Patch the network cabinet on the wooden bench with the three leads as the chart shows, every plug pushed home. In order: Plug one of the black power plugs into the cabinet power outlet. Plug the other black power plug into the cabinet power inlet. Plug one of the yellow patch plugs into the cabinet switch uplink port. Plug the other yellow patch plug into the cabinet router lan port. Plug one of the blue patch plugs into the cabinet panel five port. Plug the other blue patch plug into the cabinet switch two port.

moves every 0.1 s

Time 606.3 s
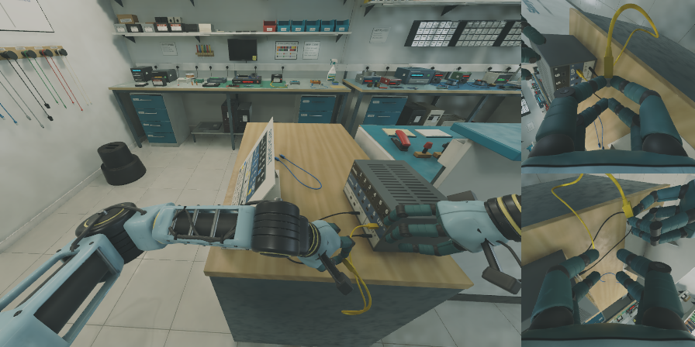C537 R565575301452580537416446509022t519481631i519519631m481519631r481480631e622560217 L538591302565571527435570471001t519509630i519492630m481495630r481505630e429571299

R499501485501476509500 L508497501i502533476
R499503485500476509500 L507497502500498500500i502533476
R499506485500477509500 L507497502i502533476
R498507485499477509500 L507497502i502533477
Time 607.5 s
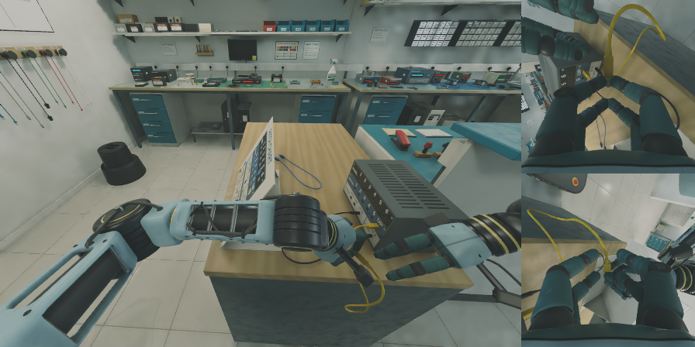C537 R559584290425566501437429468022t519481631i519519631m481519631r481480631e622561218 L545589305564571529436570469001t519509630i519492630m481495630r481505630e436569300

Li502533476
Li502533477
Li502533477
R498500499e500494499 Li502533476
R496502499501499499500 Li502533476
R493505499 Li502533476
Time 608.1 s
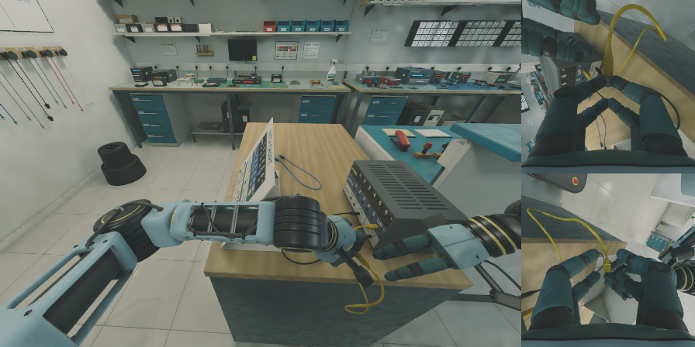C537 R559585291425566502437429468022t519481631i519519631m481519631r481480631e622561217 L545590305564571529436570469001t519509630i519492630m481495630r481505630e436570300

R489509498501499499500 Li502533477
R487510499501500499500 Li502533477
R487510499501500499500 Li502533476
R488509499 Li502533476
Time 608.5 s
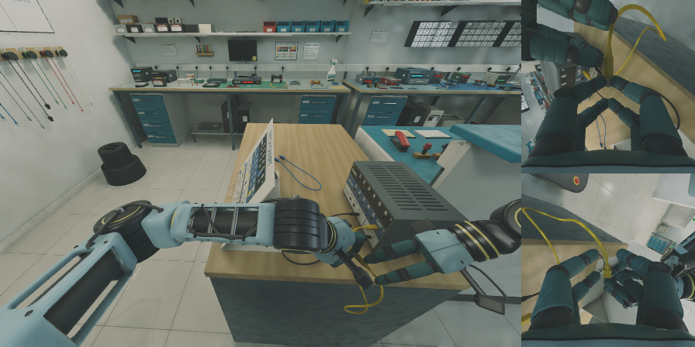C537 R556589291426567502436430467022t519481631i519519631m481519631r481480631e622560218 L545590305564571529436570469001t519509630i519492630m481495630r481505630e436570299

R490508499 Li502533476
R492506499 Li502533477
Li502533477
Li502533476
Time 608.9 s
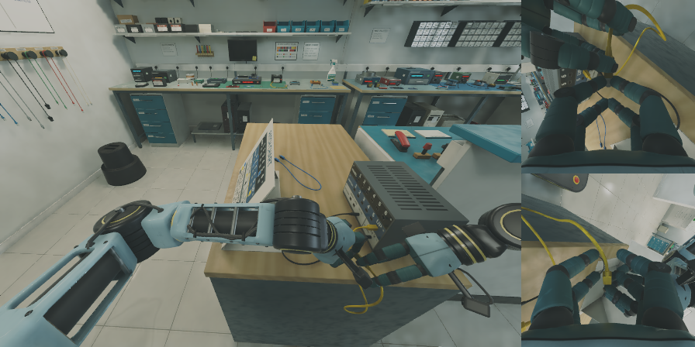C537 R553592291426567502436431466022t519481631i519519631m481519631r481480631e623560219 L545590305564571529436570469001t519509630i519492630m481495630r481505630e436570300

Li502533476
Li502533476
Li502533477
Rt500502500i500498500m500498500r500502500 Lt499478488i502533477
Rt500504500i500496500m500496500r500505500 Li502533476
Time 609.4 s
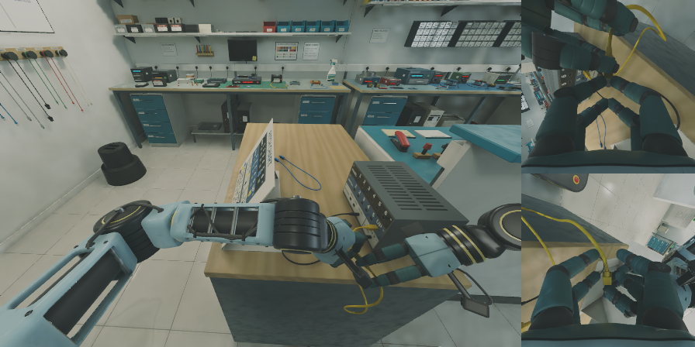C537 R552592291426567502436431466021t519481631i519518631m481519631r481481631e623560219 L545590305564571529436570469001t518509630i519492630m481495630r481505630e436570299

Rt500504500m500496500 Li502533476
Rt500504500i500496500m500496500r500505500 Lt500478488i502533476
Rt500504500i500496500m500496500r500505500 Li502533477
Rt500504500i500496500m500496500r500502500 Li502533477
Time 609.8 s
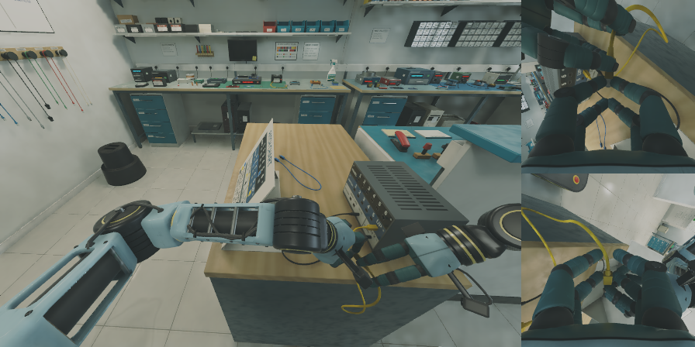C537 R552592291426567502436431466011t519486631i519514631m481514631r481485631e623560219 L545590305564571529436570469001t518509630i519492630m481495630r481505630e436570300

Rt500504500i500496500m500496500r500499500 Li502533477
Rt500504500i500496500m500501500 Li502533476
Rt500504500i500496500m500501500 Li501533476
Rt500504500i500496500 Li501533477
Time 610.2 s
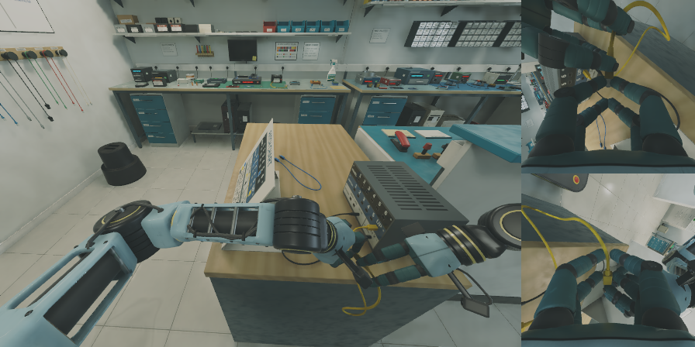C537 R552592291426567502436431466003t519491631i519509631m481514631r481484631e623560219 L545590305564571529436570469001t518509630i519492630m481495630r481505630e436570300

Rt500505500i500496500 Li501533477
Rt500505500i500496500 Li501533477
Rt500505500i500495500 Li501533476
Rt500506500i500499500
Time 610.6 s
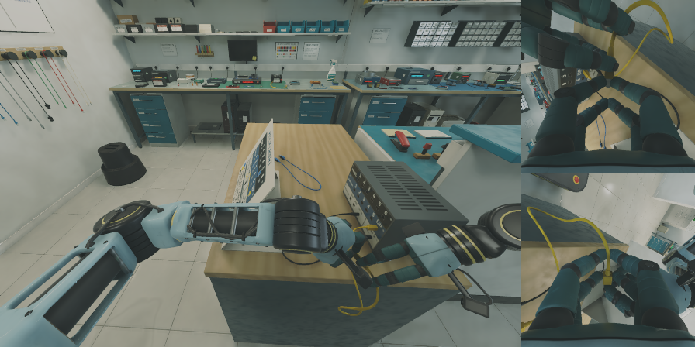C537 R552592290426567502436431466000t519493632i519508632m481514631r481484631e623560219 L545590305564571529436570469001t518509630i519492630m481495630r481505630e436570300

Rt500504498i500495498m500496499r500504499
Rt500518490i500474485m500475488r500525488
Rt500529479i500458467m500459472r500541472
Rt500533474i500453456m500454461r500546462
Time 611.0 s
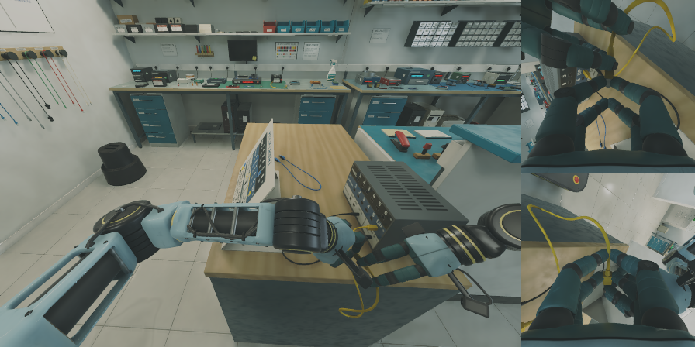C537 R552592291426567502436431466000t519497631i519507631m481511631r481487630e623560219 L545590305564571529436570469001t518509630i519492630m481495630r481505630e436570299

hold
Rm500456461
Ri500455457
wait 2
Lt501485493i500523487m500521487r500478487
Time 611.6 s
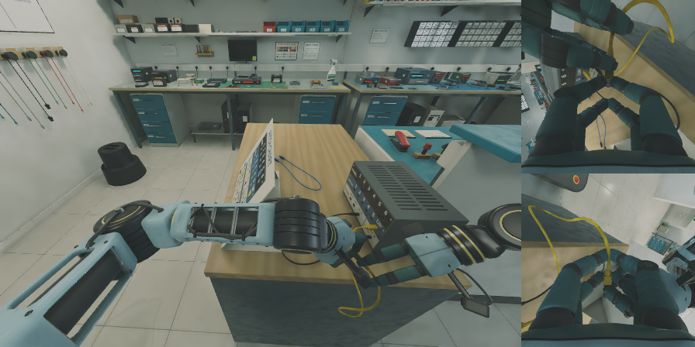C537 R552592291426567502436431466000t519497630i519506631m481511630r481488630e623560219 L545590305564571529436570469001t518509630i519492630m481495630r481505630e436570299

Lt500496499i500506498m500505498r500495498
Lt500502500i500498500m500498500r500502500
Lt500503500i500497500m500497500r500504500
Lt500507500i500494500m500492500r500509500
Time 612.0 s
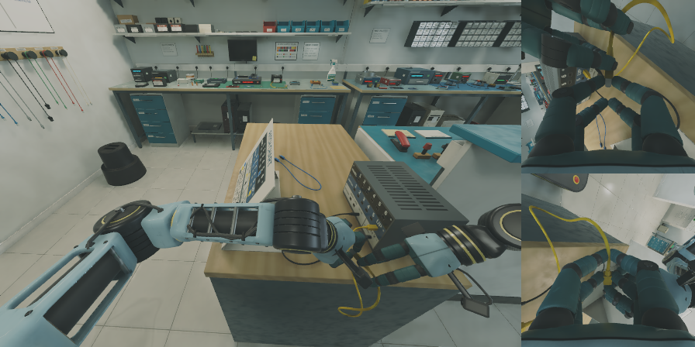C537 R552592291426567502436431466000t519497630i519506631m481511630r481488630e623560219 L545590305564571529436570469007t518512631i519489630m481492630r481508630e436570300

Lt500510500i500490500m500489500r500511500
Lt500507500
Li500495500m500493500r500506500
Lr500503500
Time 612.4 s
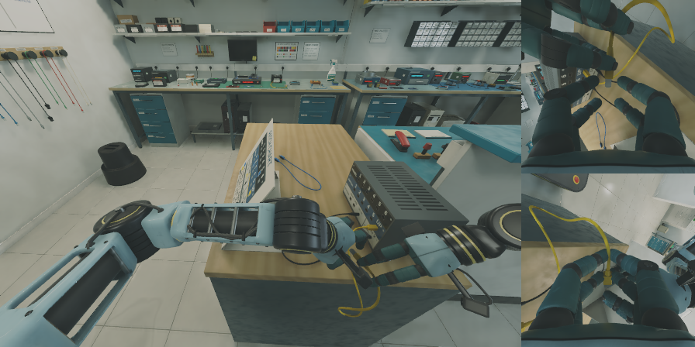C537 R552592291426567502436431466000t519497630i519506631m481511630r481488630e623560219 L545590305564571529436570469023t518520631i519480631m481482630r481518631e436570299

hold
Lm500499501
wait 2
L497498499
L494496498i500500501
L487490498
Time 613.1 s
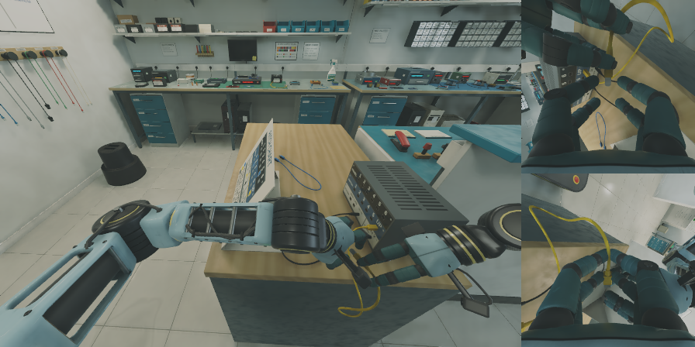C537 R552592291426567502436431466000t519497630i519506631m481511630r481488630e623560219 L544590304564571529436570469023t518520631i519480631m481481631r481519631e436570300

L480486497499501502500
L472486495498504507500
L466491494496507512500
L464497493495510516500
